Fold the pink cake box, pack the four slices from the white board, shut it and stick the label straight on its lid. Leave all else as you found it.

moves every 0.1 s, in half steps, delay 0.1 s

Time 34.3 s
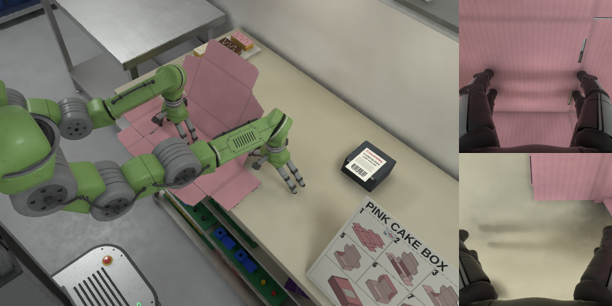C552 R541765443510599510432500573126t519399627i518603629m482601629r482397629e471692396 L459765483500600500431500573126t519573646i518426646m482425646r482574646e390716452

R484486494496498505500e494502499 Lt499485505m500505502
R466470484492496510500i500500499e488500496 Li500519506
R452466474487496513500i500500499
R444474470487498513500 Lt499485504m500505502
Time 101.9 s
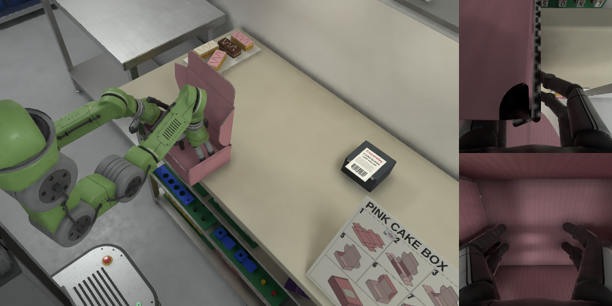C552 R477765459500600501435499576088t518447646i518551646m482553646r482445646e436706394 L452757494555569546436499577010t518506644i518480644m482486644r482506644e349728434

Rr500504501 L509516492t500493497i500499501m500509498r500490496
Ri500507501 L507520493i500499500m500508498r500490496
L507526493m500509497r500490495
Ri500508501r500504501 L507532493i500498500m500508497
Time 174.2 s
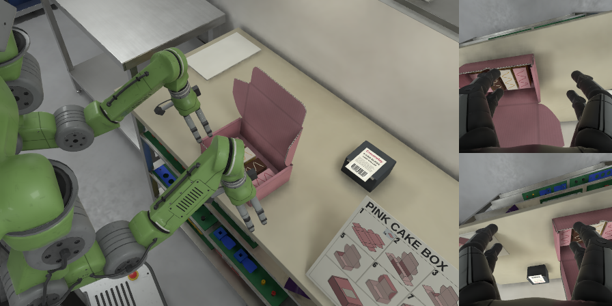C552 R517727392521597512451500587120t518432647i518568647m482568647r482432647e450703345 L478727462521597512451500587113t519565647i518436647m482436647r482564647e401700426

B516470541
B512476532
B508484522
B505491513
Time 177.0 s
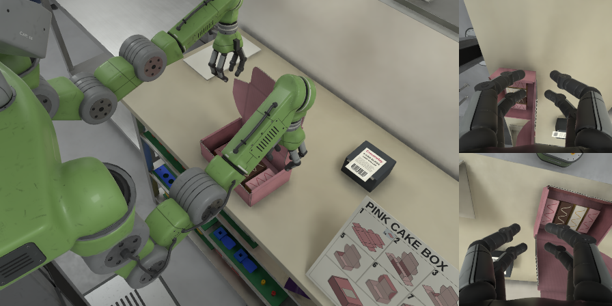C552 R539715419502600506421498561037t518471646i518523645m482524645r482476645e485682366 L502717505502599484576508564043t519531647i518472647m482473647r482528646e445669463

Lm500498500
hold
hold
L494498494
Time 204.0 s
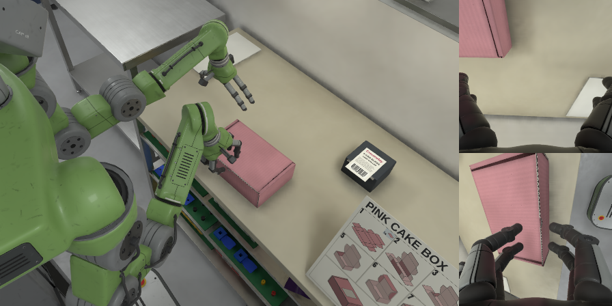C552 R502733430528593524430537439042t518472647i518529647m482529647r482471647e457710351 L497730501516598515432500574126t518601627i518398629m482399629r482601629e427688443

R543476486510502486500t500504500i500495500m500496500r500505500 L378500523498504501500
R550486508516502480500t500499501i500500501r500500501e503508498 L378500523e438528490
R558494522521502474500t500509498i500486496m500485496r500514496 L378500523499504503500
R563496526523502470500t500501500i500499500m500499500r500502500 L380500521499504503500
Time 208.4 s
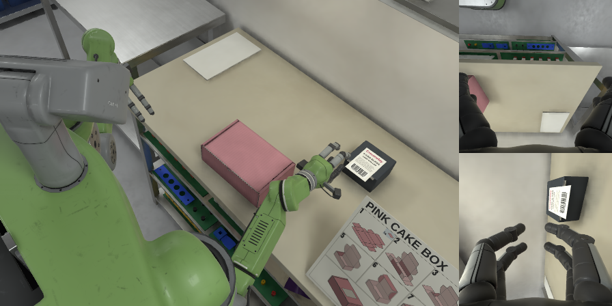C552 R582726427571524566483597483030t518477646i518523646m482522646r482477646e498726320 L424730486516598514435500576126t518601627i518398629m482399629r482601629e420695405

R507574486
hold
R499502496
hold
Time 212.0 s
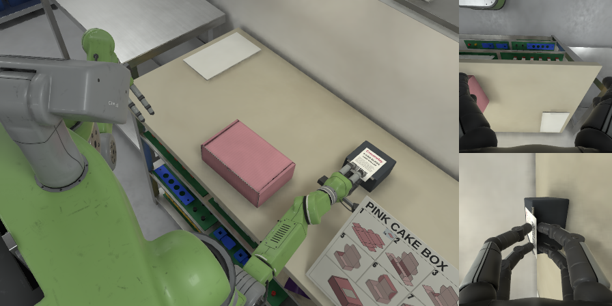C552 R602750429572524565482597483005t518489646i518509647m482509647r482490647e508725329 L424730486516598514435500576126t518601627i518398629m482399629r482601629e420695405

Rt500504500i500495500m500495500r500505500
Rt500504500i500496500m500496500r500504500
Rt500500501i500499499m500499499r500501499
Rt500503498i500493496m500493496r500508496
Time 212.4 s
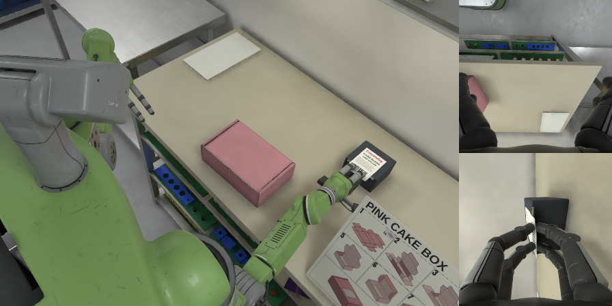C552 R602750429572524565482597483000t518492647i518507647m482507647r482493647e508725329 L424730486516598514435500576126t518601627i518398629m482399629r482601629e420695405

Rt500507496i500487493m500487493r500514493
Rt500511494i500483491m500483491r500517491
Rt500510495i500485492m500484492
Ri500485493m500485493
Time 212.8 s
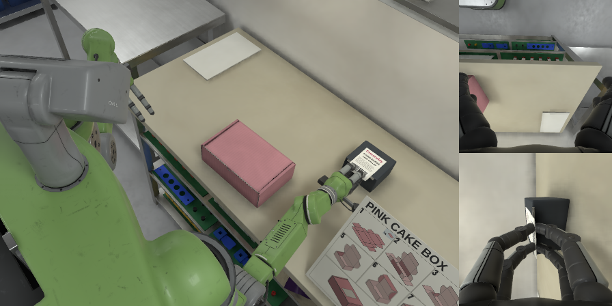C552 R602750430572524565482597484000t518493646i518505646m482505646r482494646e508725329 L424730486516598514435500576126t518601627i518398629m482399629r482601629e420695405

hold
hold
hold
hold
hold
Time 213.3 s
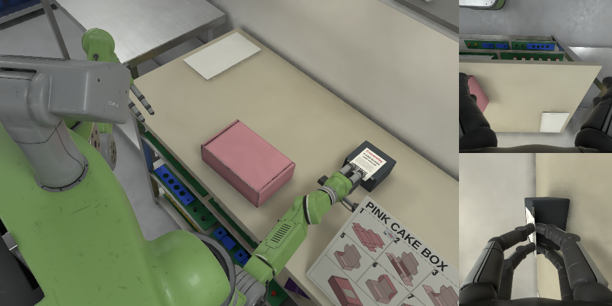C552 R602750429572524565482597484000t518493646i518505646m482505646r482494646e508725329 L424730486516598514435500576126t518601627i518398629m482399629r482601629e420695405

hold
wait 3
R501488497
R502474496
R505458497499502503500
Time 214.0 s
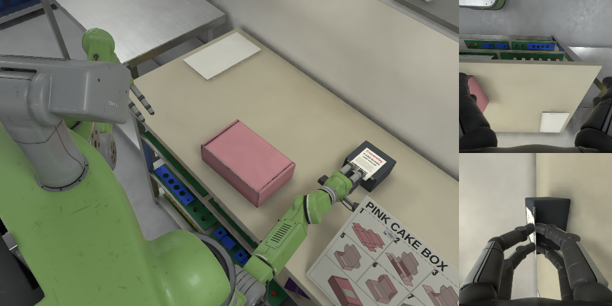C552 R602748430572524565482597483000t518493646i518504646m482505646r482494646e508725329 L424730486516598514435500576126t518601627i518398629m482399629r482601629e420695405

R504448499498502504500
R501438497496500505500
R495432496496500505500
R481434493496500505500
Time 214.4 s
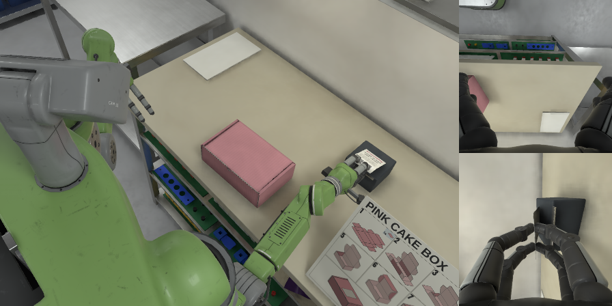C552 R603736429572528564479596481000t518493646i518504646m482505646r482494646e509722329 L424730486516598514435500576126t518601627i518398629m482399629r482601629e420695405

R462442494496500505500
R437464499
R417482505498498501500
R406496507498498501500
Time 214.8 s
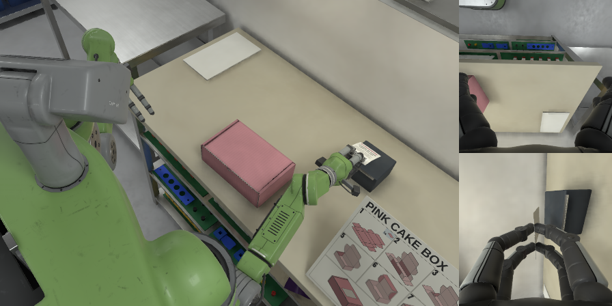C552 R591729429571531563477595479000t518493646i518504646m482505646r482494646e503722327 L424730486516598514435500576126t518601627i518398629m482399629r482601629e420695405

R405498508
R405500508
R405498508500498500500
R405498508
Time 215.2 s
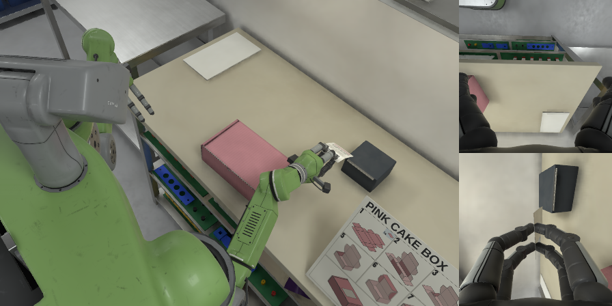C552 R571728431570532564477595478000t518493646i518504646m482505646r482494646e496724322 L424730486516598514435500576126t518601627i518398629m482399629r482601629e420695405

R405500508
R402500507501498502500
R402498507499498503500
R405498508
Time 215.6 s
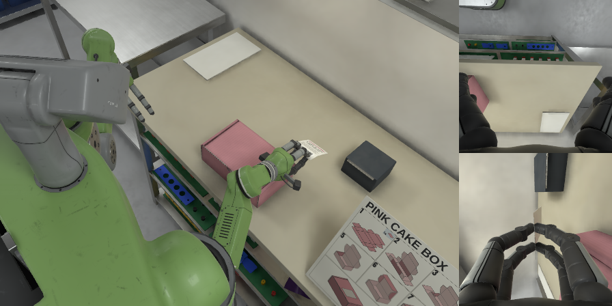C552 R551728433569533564476595478000t518493646i518504646m482505646r482494646e490725319 L424730486516598514435500576126t518601627i518398629m482399629r482601629e420695405

R405500508
R405500508500498500500
R405498508
R405498508498498501500
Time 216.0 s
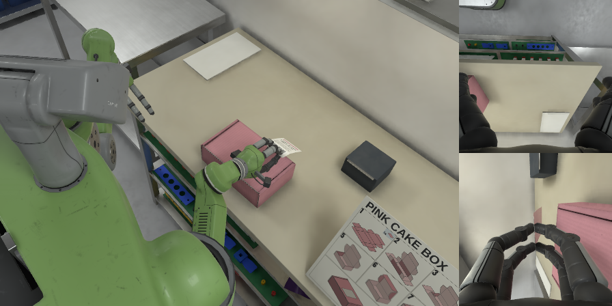C552 R532728435569533565476594477000t518493646i518504646m482505646r482494646e487725319 L424730486516598514435500576126t518601627i518398629m482399629r482601629e420695405

R403498509
R405498508
R411500506499498503500
R442500502
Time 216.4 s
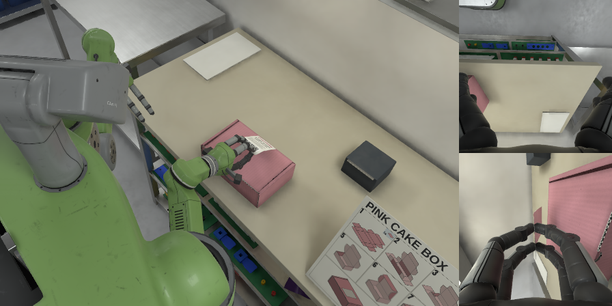C552 R512728437568534565476594476000t518493646i518504646m482505646r482494646e483724322 L424730486516598514435500576126t518601627i518398629m482399629r482601629e420695405

hold
R499498498500500500500
hold
R501502497
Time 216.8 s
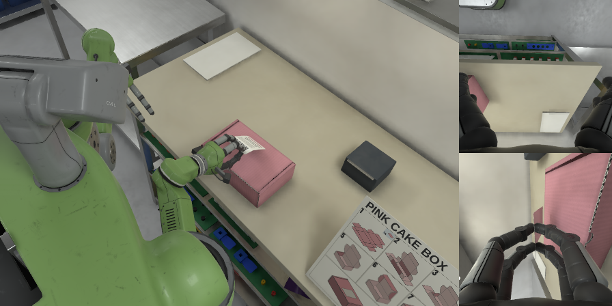C552 R509728437568534565475594476000t518493646i518504646m482505646r482494646e482724322 L424730486516598514435500576126t518601627i518398629m482399629r482601629e420695405

R506516501
R511530505
R514532510
R513526508
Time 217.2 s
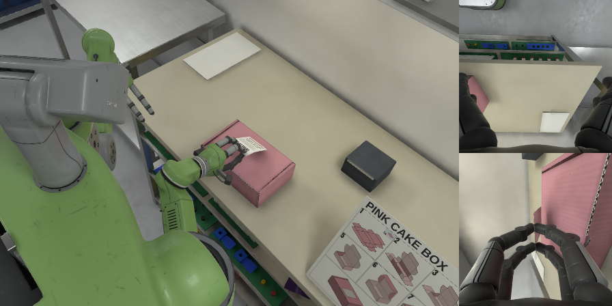C552 R511733438568534565475594476000t518493646i518504646m482505646r482494646e482725323 L424730486516598514435500576126t518601627i518398629m482399629r482601629e420695405

R506524501496500505500
R497520495492500510500
R493518493487500513500
R495516492483500518500
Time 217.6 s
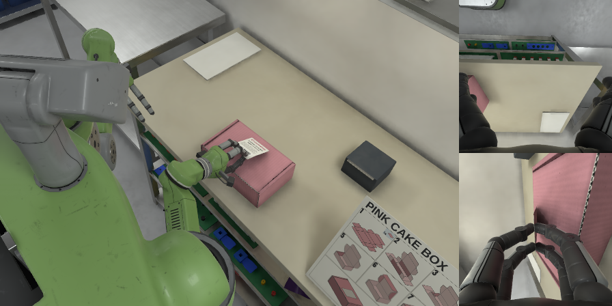C552 R511738439566541563470591471000t518493646i518504646m482505646r482494646e483724324 L424730486516598514435500576126t518601627i518398629m482399629r482601629e420695405

R498512494482500519500
R499510496480500520500
R502508499478500524500
R503504501474500526500
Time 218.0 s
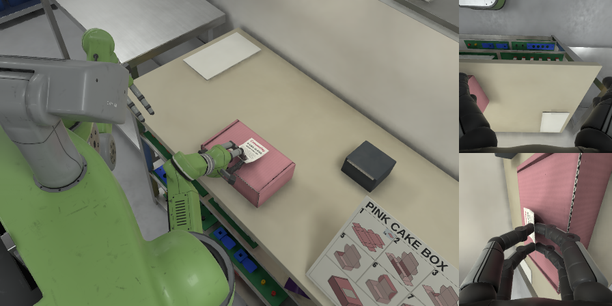C552 R511741438558559556458581459000t518493646i518504646m482505646r482494646e483721328 L424730486516598514435500576126t518601627i518398629m482399629r482601629e420695405

R503502501474500526500
R503500501478500524500
R502498499487500516500
hold
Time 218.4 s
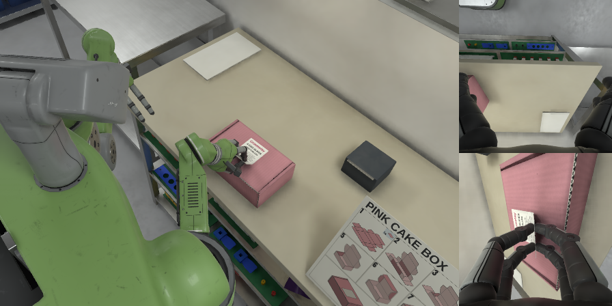C552 R511742438548575546446566448000t518493646i518504646m482505646r482494646e485717335 L424730486516598514435500576126t518601627i518398629m482399629r482601629e420695405

hold
hold
hold
Rt500511495i500487494r500515493
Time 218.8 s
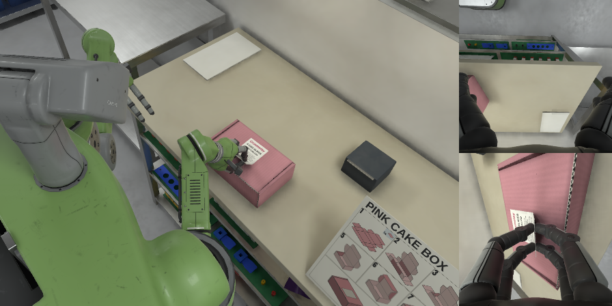C552 R511742438548575546446566448000t518493646i518504646m482505646r482494646e485716335 L424730486516598514435500576126t518601627i518398629m482399629r482601629e420695405

R503496501495500503500t500505498i500493497m500493497r500508497e502498513
R508488504489500509500t500499500i500499500m500499500r500501500e505486530
R510488508480500520500i500501500m500501500r500499500e516470549
R509496506472500533500t500498500i500502500m500501500r500498500
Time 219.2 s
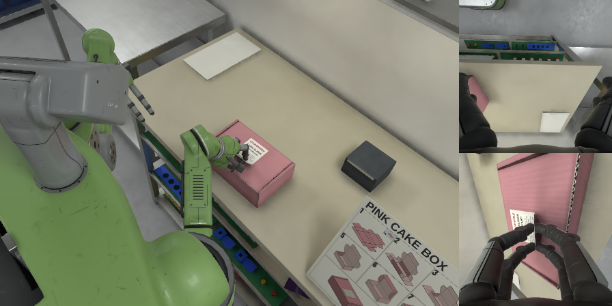C552 R512741439542581540441558443000t518491646i518505646m482507647r482493647e486714341 L424730486516598514435500576126t518601627i518398629m482399629r482601629e420695405

R508506504464500540500t500498499i500503499m500502499r500498499
R508508504461500542500t500497500i500503500m500503500r500497500
R508510504461500540500t500490500i500514501m500510500r500490500
R507514503465500535500t500489501i500519502m500512500r500489500
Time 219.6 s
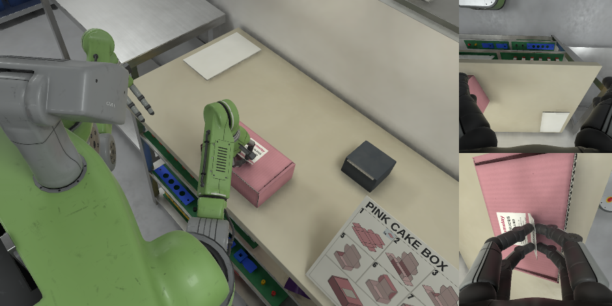C552 R513743440517597516430524433005t518487646i518508645m482510646r482489646e493701355 L424730485516598514435500576126t518601627i518398629m482399629r482601629e420695405

R506514501470500531500t500492500i500519501m500510500r500491500
R503510501474500529500t500497500i500515500
R502506496481500522500i500511501m500503500
R499502496491500511500t500500501i500507501m500501500r500498501
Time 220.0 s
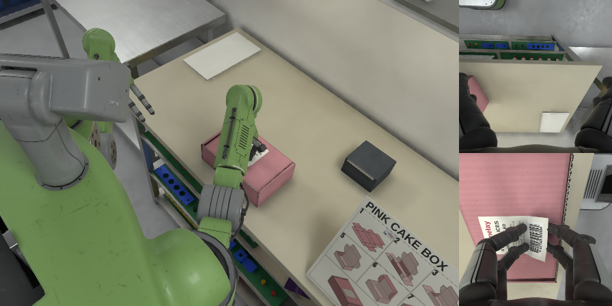C552 R513746441498600498428497431029t518480646i518524645m482521647r482482646e499689366 L424730486516598514435500576126t518601627i518398629m482399629r482601629e420695405

Ri500506501m500499500r500499501
Rt500503499i500492499m500494498r500505499
Rt500508497i500484496m500488496r500511496
R499504496t500503499i500489498m500493498r500507498
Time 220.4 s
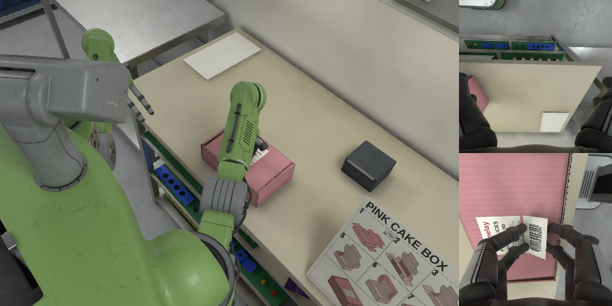C552 R513745440497600496428495431025t518482645i518523645m482517645r482483646e500688367 L424730486516598514435500576126t518601627i518398629m482399629r482601629e420695405

R503500498499500503500t500484503i500511502m500513503r500487502
R504500499498500504500t500463503i500535503m500536503r500464503
R506498501497500502500t500462501i500540501m500543501r500457501
R503500501497500502500t500464499i500529500m500544498r500462499
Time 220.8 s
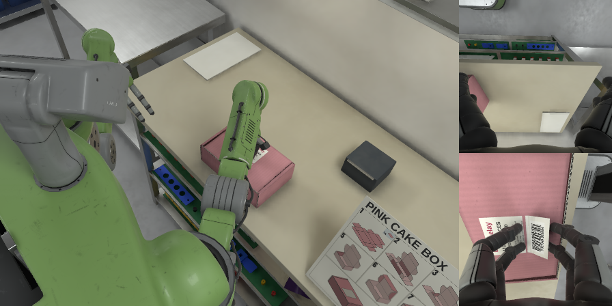C552 R514744441495600495428493431073t518456648i518545648m482535649r482464648e501686368 L424730486516598514435500576126t518601627i518398629m482399629r482601629e420695405

R503504498t500475497i500515499m500538494r500467497
R504504499497500502500t500490498m500517497r500472496
R508506502t500501500m500499500r500480496
R509504503t500506501m500492502
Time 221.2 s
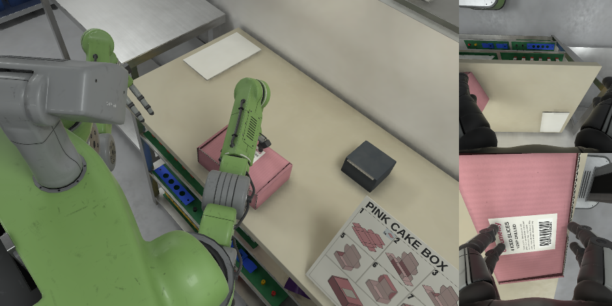C552 R515744442494600494428492431108t518436646i518559647m482566645r482432645e502685370 L424730485516598514435500576126t518601627i518398629m482399629r482601629e420695405

R509504503r500498499
R512500507502500499500t500503501r500510503
R522494515506500494500r500512503
R528490520512500490500r500510503
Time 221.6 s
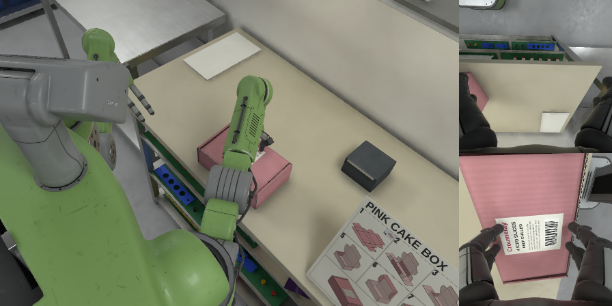C552 R518744444496600495428494431103t518441647i518560647m482560647r482435646e503684372 L424730486516598514435500576126t518601627i518398629m482399629r482601629e420695405

R526488521518500483500r500506501
R516498513516500485500
R505504504511500488500
R501508497506500494500
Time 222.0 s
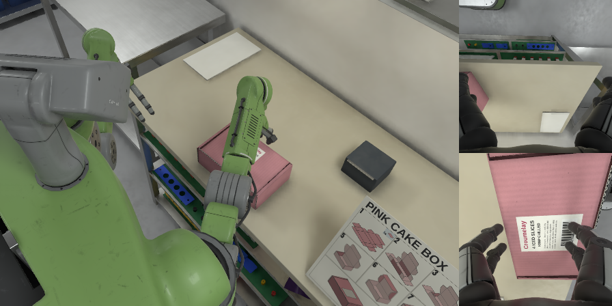C552 R522743448506600505428508431103t518441647i518560647m482560647r482440647e501688370 L424730486516598514435500576126t518601627i518398629m482399629r482601629e420695405

R499510496504500495500
R501508497
hold
R499508496i500499500m500499500
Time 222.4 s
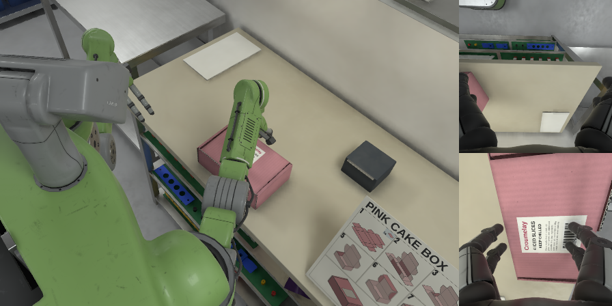C552 R522744448507600507428510431103t518441647i518560647m482560647r482440647e501689369 L424730485516598514435500576126t518601627i518398629m482399629r482601629e420695405

hold
hold
hold
R492482491503498498500 L538500492499490496500t500497502i500503502m500503502r500497502e508510497
R485458481505498497500 L577500485496482491500t500491507i500510506m500510506r500490506e516522495
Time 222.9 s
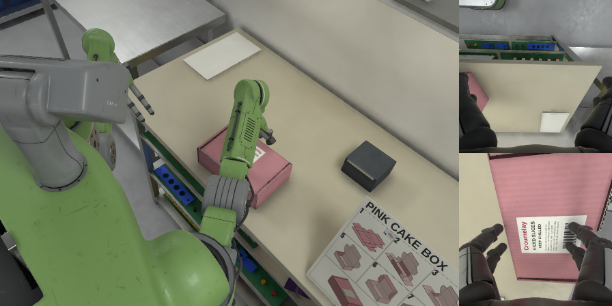C552 R521744448507600506429510431103t518441647i518559647m482560646r482440647e501690368 L426730485517598514433501575126t518601627i518398629m482399629r482601630e420696404

R485440469507502496500 L595500481495478489500t500488510i500513508m500513509r500487509
R485442452505512497500 L591498478495478489500t500488509i500512507m500513508r500487508
R490458427506530498500 L585496473495480489500t500488509i500511507m500511507r500489507
R497478404507550503500 L581498466492482488500t500489508i500511508m500510507r500489507
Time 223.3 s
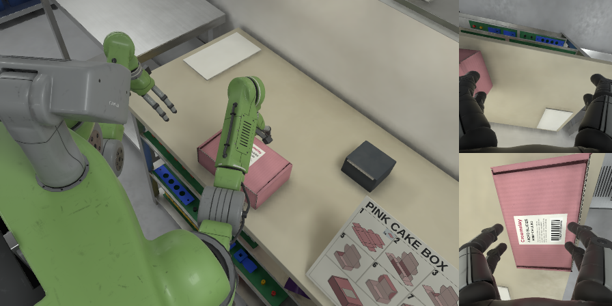C552 R519733439510599511423515438102t518441647i518559647m482559647r482440647e498692359 L445730482521597513423508563126t518587638i518412638m482413639r482587639e424698402

R505494380508566504500 L577496461492482488500t500491506i500511507m500512507r500488507
R507498366507574507500 L575496460491482489500t500491506i500512507m500512506r500489506
R507500359507580507500 L572494460491484489500t500491503i500513504m500513504r500489504
R509500360508580509500 L572494460491484489500t500492502i500512502m500510502r500490502
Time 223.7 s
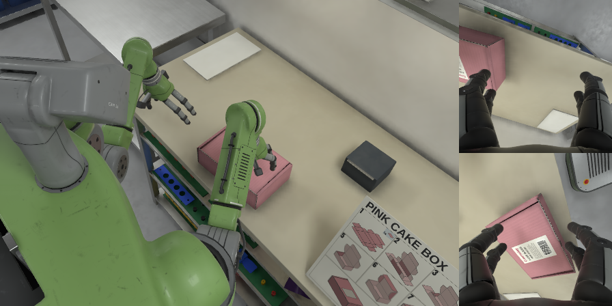C552 R520732414512598513402514484102t518441647i518559647m482559647r482440647e495698336 L461729474527596510416518552126t518575646i518426646m482427646r482574646e427698398

R508500363508578509500 L576496455486480490500t500493501i500510501m500511501r500489501
R507500369507574507500e489502436 L583496448482478490500t500496500i500511500m500512500r500488500e522534507
R507500376507572507500 L588492437473474489500t500495500i500512500m500512500r500489500e523528509
R507502383509568506500 L590494429465472487500t500492500i500512500m500511500r500489500e522510505
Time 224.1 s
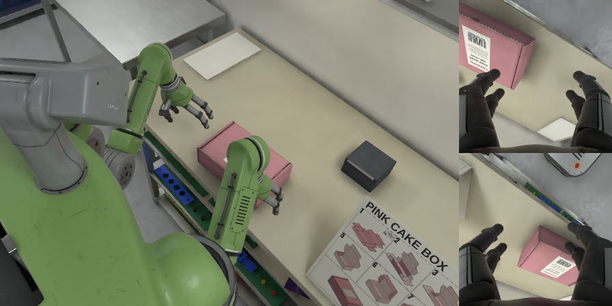C552 R522732388514598513407509536102t518441647i518559647m482559647r482440647e490702313 L478728464532595503411529535111t518567647i518440647m482441647r482559647e431702398

R506502389509562506500 L593492420458468487500t500490500i500512500m500512500r500489500e519496500
R505502399507556507500 L598492412453466488500t500490500i500512500m500512500r500489500e522500500
R504502418506544506500e480498456 L599492406447466492500t500491500i500512500m500511500r500489500e524494503
R503500443502532503500e488506479 L597494407440468496500t500491500i500512500m500512500r500489500e526490507
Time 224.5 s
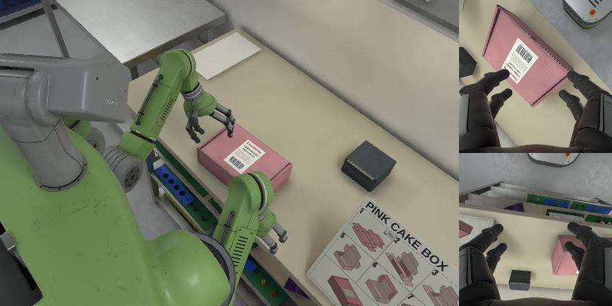C552 R523732368515598515427501569102t518441647i518559647m482559647r482440647e483703295 L498727446540590482409541502085t518555647i518454647m482455647r482547647e435702398

R501502466501520502500 L597496407435470500500t500491500i500512500m500512500r500488500e529490512
R500502481 L597498407432470502500t500491500i500512500m500512500r500488500e531498511
R500502493498504501500 L595498404428470504500t500490500i500505500m500505500r500494500e530502509
L593498405430472506500t500490500i500505500m500505500r500495500
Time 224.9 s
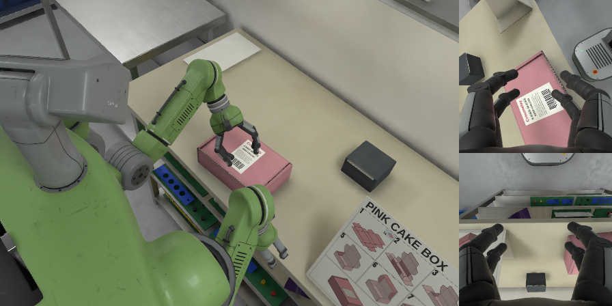C552 R523732363516598514434500575102t518441647i518559647m482559647r482440647e482704293 L519726426545575452412531465061t518544647i518467647m482467647r482534647e442700400

L593498405430474510500t500489500r500496500
R498498497 L596498406430474517500t500499499i500504499m500504499r500496499
L597498407431476522500t500491498i500516496m500515496r500484496
L597498407432478523500t500496500i500501500m500500499r500499500
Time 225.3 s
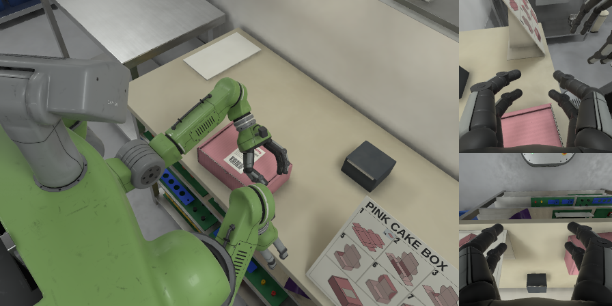C552 R523732363516598513434500575102t518441647i518559647m482559647r482440647e482704293 L539725406548552429418497442048t518536646i518472646m482472646r482528646e450700401

R499500498 L601498410437478525500t500493499i500506499m500506499r500493499
L603494413446480524500t500499501i500492502m500493502r500507502
L604492415454484521500
L599492421462486518500
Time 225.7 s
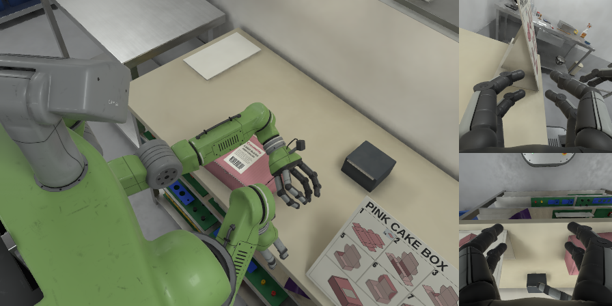C552 R523732363516598513434500575102t518441647i518559647m482559647r482440647e482704293 L560724388550529418429459442042t518530646i518472646m482472646r482528646e462700400

L562494449477490513500
L524498482
Lm500499500
hold
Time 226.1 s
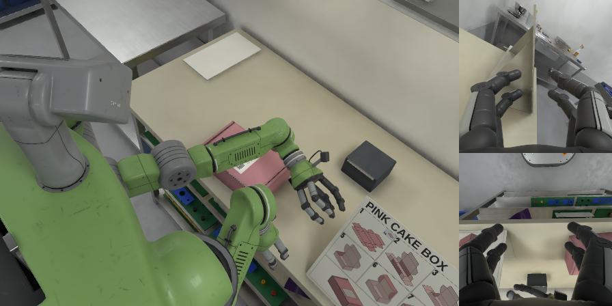C552 R524732363516598513434500575102t518441647i518559647m482559647r482440647e482704293 L569723381551524418434449444045t518531647i518469647m482470647r482530647e467699399

hold
hold
R498500501 L500498500
L500498500
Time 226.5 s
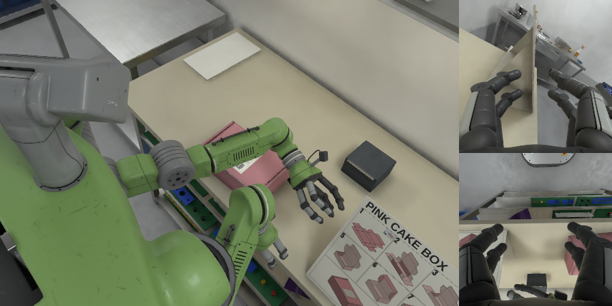C552 R523732363516598513434500575102t518441647i518559647m482559647r482440647e482704293 L568723382552524418434450444045t518531647i518469647m482470647r482530647e467699399

L498498501
hold
hold
R497500499
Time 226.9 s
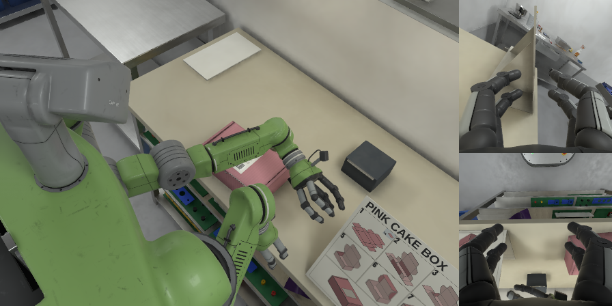C552 R523732363516598513434500575102t518441647i518559647m482559647r482440647e482704293 L568723382552524418434450444045t518531647i518469647m482470647r482530647e467699399

L505502489
L515508471
L525512457
L527512451
L529510452
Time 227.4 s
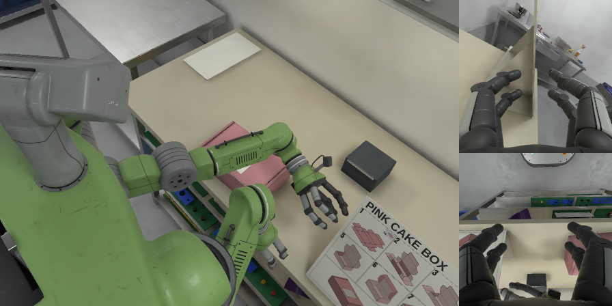C552 R523732363516598513434500575102t518441647i518559647m482559647r482440647e482704293 L572725376552524418434450444045t518531647i518469647m482470647r482530647e470699397

L526512452
L519508463
L508504480
hold
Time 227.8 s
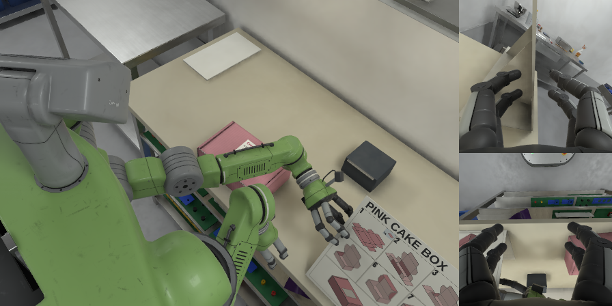C552 R523732363516598513434500575102t518441647i518559647m482559647r482440647e482704293 L578727367552524418434450444045t518531647i518469647m482470647r482530647e473699394

hold
hold
hold
Lt500497500i500503500m500503500r500497500
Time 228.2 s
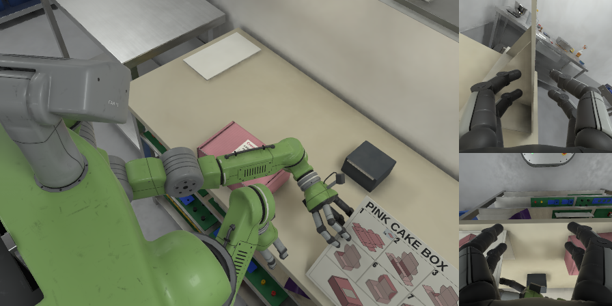C552 R523732363516598513434500575102t518441647i518559647m482559647r482440647e482704293 L578728367552524418434450444045t518531647i518469647m482470647r482530647e473699394

Lt500495500i500505500m500505500r500495500
Lt500495500r500495500
Lt500495500i500505500m500505500r500495500
Lt500495500i500505500m500505500r500495500
Lt500495500i500505500m500505500r500495500
